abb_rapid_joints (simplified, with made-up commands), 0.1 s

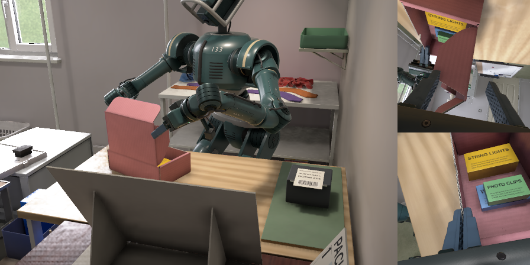R joints 52 28 -58 92 -87 69 -52, 450 16 67, -13 73 -67, 98 17 0, 2. L joints 55 45 -26 73 103 -94 -60, 551 268 198, 13 -79 -61, 98 18 -2, 70. Torso joints 299. Base. Camera 1232 1168 594, -63 -70 -34, -74 68 -2
T_ROB_R: MoveAbsJ [51.9,27.5,-57.8,92.2,-87.2,69.4,-51.6], v10, fine, tool0;
T_ROB_R: g_MoveTo 2.3;
T_ROB_L: MoveAbsJ [55.3,44.7,-25.6,72.5,102.7,-94.4,-60.1], v10, fine, tool0;
T_ROB_L: g_MoveTo 70.1;
Set_torso [298.7];
Set_base [0.0,0.0,0.0];

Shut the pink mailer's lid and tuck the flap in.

T_ROB_R: MoveAbsJ [52.0,27.4,-57.8,92.0,-87.0,69.7,-52.0], v20, fine, tool0;
T_ROB_R: g_MoveTo 0.0;
T_ROB_L: MoveAbsJ [63.8,45.8,-29.2,74.0,102.3,-98.4,-54.0], v400, fine, tool0;
